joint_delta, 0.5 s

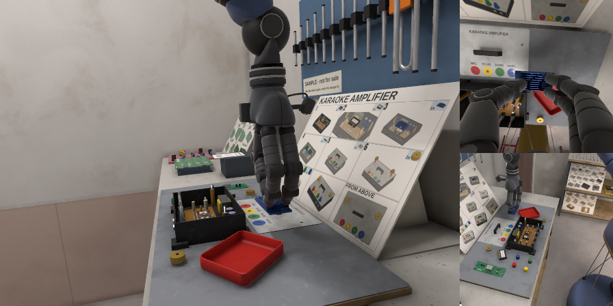R joints 133 37 -124 113 -71 28 -94, 699 -213 105, -1 1 -100, -26 -96 -1, 33, tips 0 -30 177, 15 26 178, -15 26 178. Torso joints 449. Base. Camera 419 -614 252, 45 88 -16, 88 -46 -7

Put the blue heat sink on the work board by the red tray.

R471526461470510459439485t500521493i500485495m500485495 B500500500
